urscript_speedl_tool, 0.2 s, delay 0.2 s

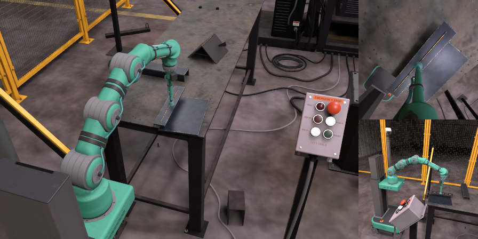R -70 1087 1510, -1 100 0, 85 0 53, 0. Camera 1145, -2 62 79, 100 3 0

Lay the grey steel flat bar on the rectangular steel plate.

speedl(in_tool([-0.094, 0.082, 0.066, 0.00, 0.00, 0.00]), a=5)
rq_move(255)
